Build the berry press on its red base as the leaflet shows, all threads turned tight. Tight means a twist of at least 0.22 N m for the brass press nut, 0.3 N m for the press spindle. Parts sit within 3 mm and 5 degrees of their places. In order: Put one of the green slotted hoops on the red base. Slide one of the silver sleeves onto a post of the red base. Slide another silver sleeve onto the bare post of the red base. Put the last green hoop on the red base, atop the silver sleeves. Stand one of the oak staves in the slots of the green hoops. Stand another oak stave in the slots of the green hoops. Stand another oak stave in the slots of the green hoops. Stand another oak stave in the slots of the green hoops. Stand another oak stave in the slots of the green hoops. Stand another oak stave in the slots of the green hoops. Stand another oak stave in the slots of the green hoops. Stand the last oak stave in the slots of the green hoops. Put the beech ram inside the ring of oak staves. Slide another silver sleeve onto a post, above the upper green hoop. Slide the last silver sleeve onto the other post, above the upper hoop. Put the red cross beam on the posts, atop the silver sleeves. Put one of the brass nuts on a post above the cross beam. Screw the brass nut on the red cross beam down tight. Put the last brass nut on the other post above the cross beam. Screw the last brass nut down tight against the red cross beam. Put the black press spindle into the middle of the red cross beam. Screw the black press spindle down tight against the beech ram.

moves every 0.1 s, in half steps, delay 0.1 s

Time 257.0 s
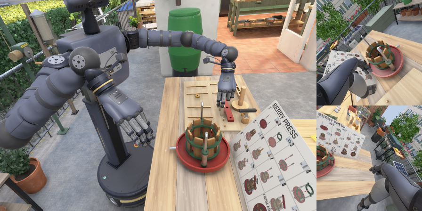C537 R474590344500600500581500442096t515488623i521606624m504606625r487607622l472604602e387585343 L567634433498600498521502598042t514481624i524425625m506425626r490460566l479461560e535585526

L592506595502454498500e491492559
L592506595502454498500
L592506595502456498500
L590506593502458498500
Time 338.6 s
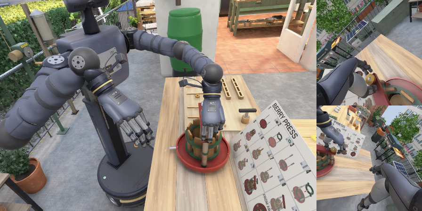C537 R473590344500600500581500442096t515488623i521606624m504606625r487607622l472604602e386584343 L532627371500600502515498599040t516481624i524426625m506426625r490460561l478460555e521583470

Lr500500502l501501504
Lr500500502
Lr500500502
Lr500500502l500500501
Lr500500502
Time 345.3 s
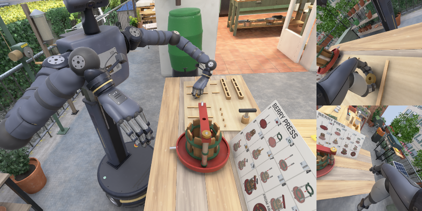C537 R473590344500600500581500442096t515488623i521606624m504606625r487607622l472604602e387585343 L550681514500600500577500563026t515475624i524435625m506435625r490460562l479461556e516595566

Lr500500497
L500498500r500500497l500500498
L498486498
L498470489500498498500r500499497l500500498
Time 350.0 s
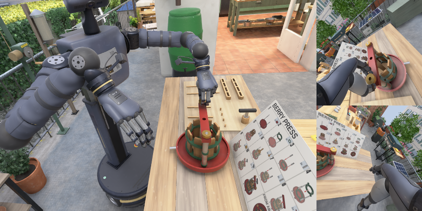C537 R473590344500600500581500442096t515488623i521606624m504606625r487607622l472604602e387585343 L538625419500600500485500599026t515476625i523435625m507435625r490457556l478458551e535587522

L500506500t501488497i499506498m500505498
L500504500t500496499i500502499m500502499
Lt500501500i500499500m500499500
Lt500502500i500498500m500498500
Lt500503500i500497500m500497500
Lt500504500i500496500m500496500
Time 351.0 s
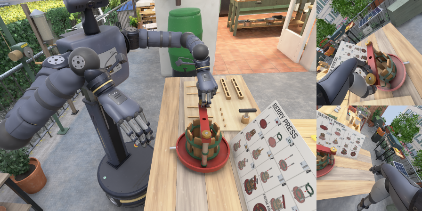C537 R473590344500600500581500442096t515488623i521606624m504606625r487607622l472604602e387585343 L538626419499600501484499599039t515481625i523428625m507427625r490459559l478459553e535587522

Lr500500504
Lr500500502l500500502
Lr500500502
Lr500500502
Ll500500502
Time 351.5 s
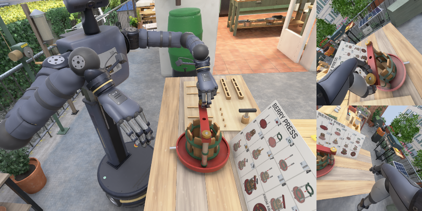C537 R473590344500600500581500442096t515488623i521606624m504606625r487607622l472604602e387585343 L538626419499600501484499599039t515481625i523427625m507426625r490459565l478461558e535587522

Lr500501501
Lr500501501
Ll501500501
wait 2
L500498492
L503496484
L518496483
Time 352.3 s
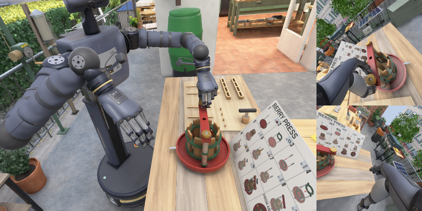C537 R473590344500600500581500442096t515488623i521606624m504606625r487607622l472604602e387585343 L539626418499600501484499599041t515483625i523427625m507426625r490460566l479461560e535587520

L529498485i500499500
L528498479t500494499e502490480
L518500471t500492499e501492474
L501500465t501491499
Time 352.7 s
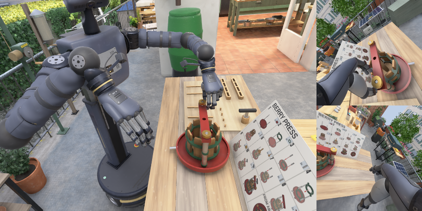C537 R474590345500600500581500442096t515488623i521606624m504606625r487607622l472604602e387585343 L544625414499600501484499599044t513485625i523426625m507426625r490460566l479461560e535586516

L482500464t502491499
L466498473t505491499
L456500485t508493500
L454502505500500500500t509499501
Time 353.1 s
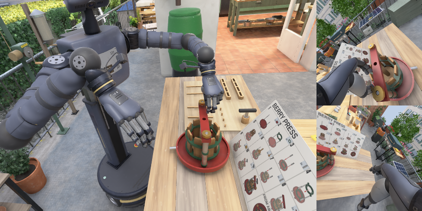C537 R474590344500600500581500442096t515488623i521606624m504606625r487607622l472604602e387585343 L539625408499600501485499599031t511472623i523426625m507426625r490460566l479461560e535586511

L463502523t508504501
L483502533t504507501
L501502535t499506501
L517502528t497505500
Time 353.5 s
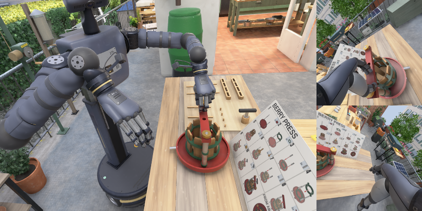C537 R473590344500600500581500442096t515488623i521606624m504606625r487607622l472604602e386585343 L535626414499600501485499599036t520477624i523426625m507426625r490460566l479461560e535587517

L529500520t495504500
L541500510t493504500
L545500499t491501500
L536500482t491496500
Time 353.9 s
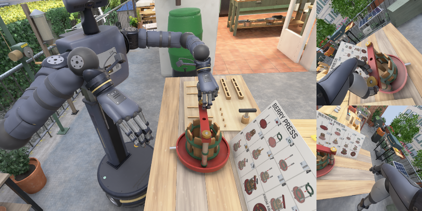C537 R473590345500600500581500442096t515488623i521606624m504606625r487607622l472604602e387585343 L541626417499600501484499599045t517487625i523426625m507426625r490460566l479461560e535587519

L521500467t494493499
L499500463t499495500
L482498466t502496500e500496469
L470498478t504497500e500496480
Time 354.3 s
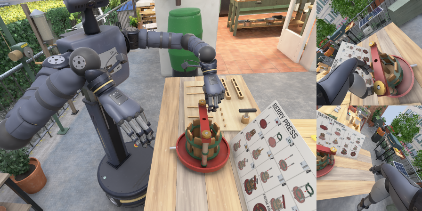C537 R474590344500600500581500442096t515488623i521606624m504606625r487607622l472604602e387585343 L543626410499600501485499599040t508481624i523426625m507426625r490460566l479461560e535587513

L459500490t507497500e500498492
L456502508t510501501e500500508
L461504523t510506502e501500525
L479504535t508510502
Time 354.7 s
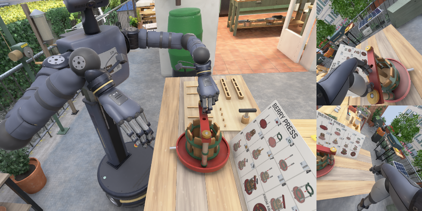C537 R473591344500600500581500442096t515488623i521606624m504606625r487607622l472604602e387585343 L535626410499600501485499599032t515473623i523426625m507426625r490460566l479461560e535586513

L501502539t504510501
L520502532t500505500
L530502522t497502500
L535502507t495499500
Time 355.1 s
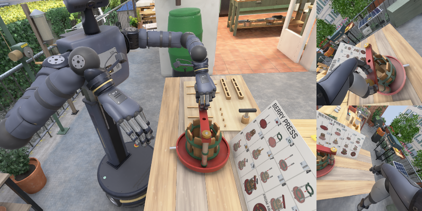C537 R474590345500600500581500442096t515488623i521606624m504606625r487607622l472604602e387585343 L537626417499600501485499599042t521483624i523426625m507426625r490460566l479461560e535586519

L538500495t493497500
L532500482t493495499
L522500470t494492499
L501500462t497491499
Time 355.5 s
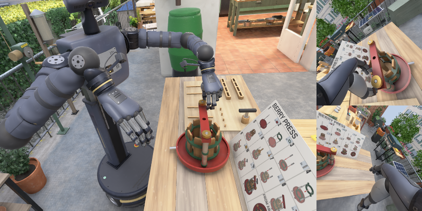C537 R474590345500600500581500442096t515488623i521606624m504606625r487607622l472604602e387585343 L544626414499600501484499599044t512485624i523426625m507426625r490460566l479461560e535587516

L483500462t500491499
L466500475t502495500
L457498490t506496500
L458500508t509500501
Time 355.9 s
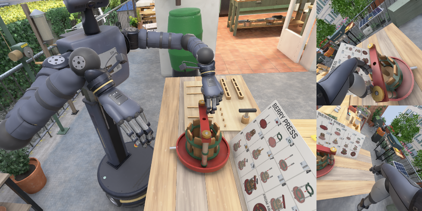C537 R474590344500600500581500442096t515488623i521606624m504606625r487607622l472604602e387585343 L539626408499600501485499599031t508472623i523426625m507426625r490460566l479461560e535587512

L463502521t509505502
L479504533t507509502
L499504538t504510502e501496537
L518504536t501510501e501492537
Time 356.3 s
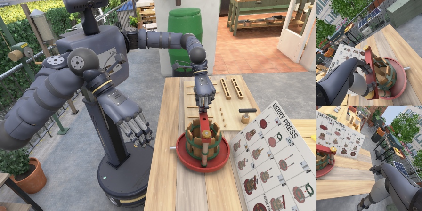C537 R473590344500600500581500442096t515488623i521606624m504606625r487607622l472604602e387585343 L534626414499600501485499599036t519477624i523426625m507426625r490460566l479461560e535587517

L527500530t499507501e500494531
L520502524t496506500e499498526
L507502518t495503500e499502518
L498502510t496498499
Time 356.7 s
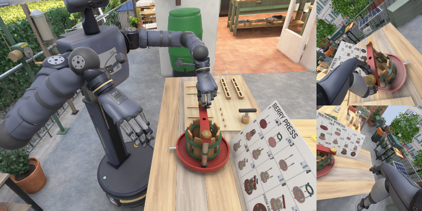C537 R474590344500600500581500442096t515488623i521606624m504606625r487607622l472604602e387585343 L538627419499600501484499599043t518484625i523426625m507426625r490460566l479461560e535586522

hold
L500498502t499496500
Lt500498500
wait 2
L502496488
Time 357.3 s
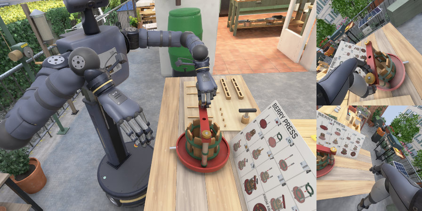C537 R474590344500600500581500442096t515488623i521606624m504606625r487607622l472604602e387585343 L538627420499600501485499599039t515480624i523426625m507426625r490460566l479461560e535586523

L506496479
L518498481
L529498485
L530498479t499494499
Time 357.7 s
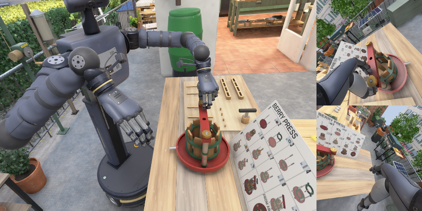C537 R473590344500600500581500442096t515488623i521606624m504606625r487607622l472604602e387585343 L541626417499600501484499599044t516485625i523426625m507426625r490460566l479461560e535586519

L518500471t499493499
L499500465t500491499
L482500464t502491500
L466500473t504491500
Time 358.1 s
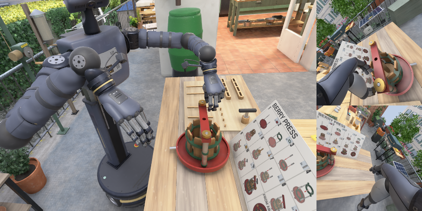C537 R474590344500600500581500442096t515488623i521606624m504606625r487607622l472604602e387585343 L544626411499600501485499599042t510483624i523426625m507426625r490460566l479461560e535586513

L456500487t507494500
L456502506t509499501
L463504523t508504501
L481504535t506507501
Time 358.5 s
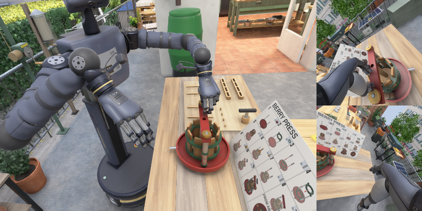C537 R473590344500600500581500442096t515488623i521606624m504606625r487607622l472604602e387585343 L536626409499600501485499599030t516471623i523426625m507426625r490460566l479461560e535587513

L499502535t501507501
L519500528t498507500
L529500520t496505500
L539500510t494504500e500494508
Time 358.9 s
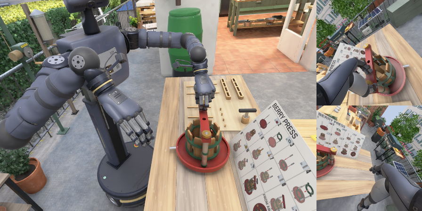C537 R473590344500600500581500442096t515488623i521606624m504606625r487607622l472604602e387585343 L536626416499600501485499599039t522480624i523426625m507426625r490460566l479461560e535587519

L541500498t492501500e501494496
L536500482t491496500e501492482
L521500467t493493499e500500467
L499500461t497494499e500498467
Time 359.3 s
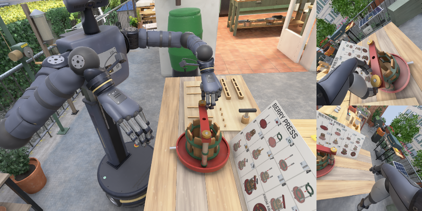C537 R474590345500600500581500442096t515488623i521606624m504606625r487607622l472604602e387585343 L544626415499600501484499599043t513484625i523426625m507426625r490460566l479461560e535586516

L482500466t500494500e499498471
L470498478t502496500
L459498490t506497501
L458502508t509500501
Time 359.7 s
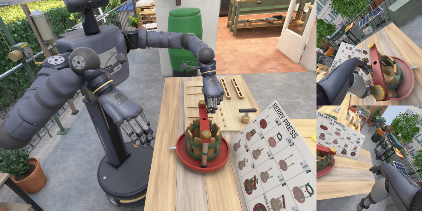C537 R474590344500600500581500442096t515488623i521606624m504606625r487607622l472604602e387585343 L540626409499600501485499599034t506476623i523426625m507426625r490460566l479461560e535586512

L463502523t510505502
L479504535t509509502
L499504538t505511501
L520504534t502510501
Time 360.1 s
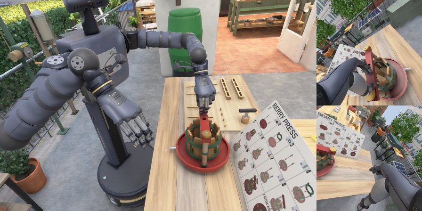C537 R473590344500600500581500442096t515488623i521606624m504606625r487607622l472604602e387585343 L534626413499600501485499599035t518476624i523426625m507426625r490460566l479461560e535586517

L530502522t499506500
L537500507t496503500
L538498495t494499499
L532498482
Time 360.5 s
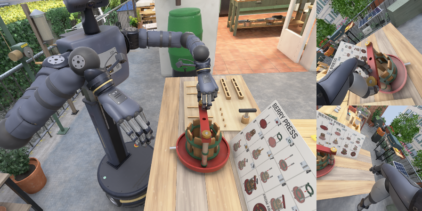C537 R473590344500600500581500442096t515488623i521606624m504606625r487607622l472604602e387585343 L540626417499600501484499599046t521487625i523426625m507426625r490460566l479461560e535586519

L520500471t494493499
L501500464t496491499
L482498464t499489500
L466498473t502489500
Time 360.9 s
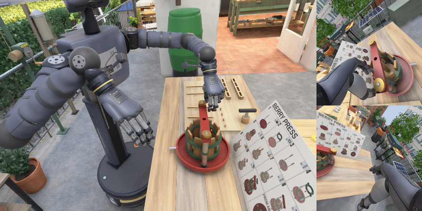C537 R474590344500600500581500442096t515488623i521606624m504606625r487607622l472604602e387585343 L544627412499600501485499599045t509486624i523426625m507426625r490460566l479461560e535587513

L456498485t507491500
L455500503t510496501
L459502521t511502501e502494523
L479502535t508507502
